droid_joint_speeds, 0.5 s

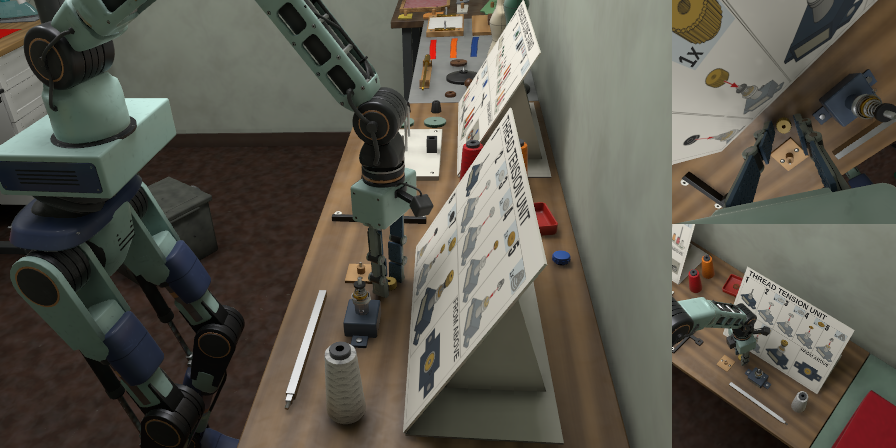R joints 13 54 4 89 -5 37 17, 569 -103 23, 0 0 -100, -41 -91 0, 36. Torso joints 401. Base. Camera 723 -957 654, -23 83 -52, 97 21 -8

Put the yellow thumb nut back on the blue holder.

[0.00, 0.00, 0.00, 0.00, 0.00, 0.00, 0.00, 0.87, 0.000, 0.000, 0.000, 0.000]
